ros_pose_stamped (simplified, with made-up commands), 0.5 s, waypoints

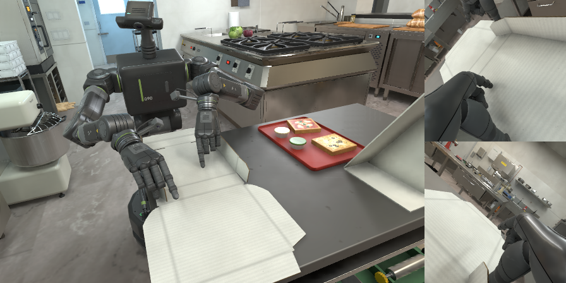R 817 -106 902, 48 16 -86, 81 28 51, 72, tips 14 -13 123, 15 106 124, 6 44 75, -10 40 66, -21 39 60. L 617 53 862, 0 0 -100, -92 38 0, 73, tips 15 14 123, 15 -106 123, 6 -43 74, -10 -40 66, -21 -39 60. Base. Camera 1316 -151 1279, -84 28 -46, 35 94 -6
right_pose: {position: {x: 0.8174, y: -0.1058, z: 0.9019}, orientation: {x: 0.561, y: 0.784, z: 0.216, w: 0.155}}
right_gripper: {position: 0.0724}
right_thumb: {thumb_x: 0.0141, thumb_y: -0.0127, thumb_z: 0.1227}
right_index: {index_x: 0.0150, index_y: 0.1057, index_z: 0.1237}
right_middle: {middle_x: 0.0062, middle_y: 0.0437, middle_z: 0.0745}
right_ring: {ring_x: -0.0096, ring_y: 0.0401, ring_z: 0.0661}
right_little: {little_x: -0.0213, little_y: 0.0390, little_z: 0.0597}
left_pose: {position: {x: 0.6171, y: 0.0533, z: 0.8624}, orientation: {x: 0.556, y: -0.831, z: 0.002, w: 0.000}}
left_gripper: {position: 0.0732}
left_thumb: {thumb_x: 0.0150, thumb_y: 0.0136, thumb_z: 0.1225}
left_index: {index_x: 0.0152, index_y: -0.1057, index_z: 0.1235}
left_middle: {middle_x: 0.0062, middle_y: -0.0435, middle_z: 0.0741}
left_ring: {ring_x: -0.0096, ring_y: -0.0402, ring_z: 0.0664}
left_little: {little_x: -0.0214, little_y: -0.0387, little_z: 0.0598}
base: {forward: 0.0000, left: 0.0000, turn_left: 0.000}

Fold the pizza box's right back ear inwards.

right_pose: {position: {x: 0.7671, y: -0.0701, z: 0.9045}, orientation: {x: 0.555, y: 0.793, z: 0.172, w: 0.182}}
right_gripper: {position: 0.0714}
right_thumb: {thumb_x: 0.0154, thumb_y: -0.0118, thumb_z: 0.1233}
right_index: {index_x: 0.0148, index_y: 0.1057, index_z: 0.1234}
right_middle: {middle_x: 0.0062, middle_y: 0.0437, middle_z: 0.0746}
right_ring: {ring_x: -0.0097, ring_y: 0.0401, ring_z: 0.0661}
right_little: {little_x: -0.0209, little_y: 0.0395, little_z: 0.0597}
left_pose: {position: {x: 0.6177, y: 0.0549, z: 0.8543}, orientation: {x: 0.557, y: -0.831, z: -0.001, w: 0.000}}
left_gripper: {position: 0.0555}
left_thumb: {thumb_x: 0.0150, thumb_y: 0.0000, thumb_z: 0.1264}
left_index: {index_x: 0.0152, index_y: -0.0924, index_z: 0.1267}
left_middle: {middle_x: 0.0062, middle_y: -0.0436, middle_z: 0.0748}
left_little: {little_x: -0.0212, little_y: -0.0388, little_z: 0.0599}
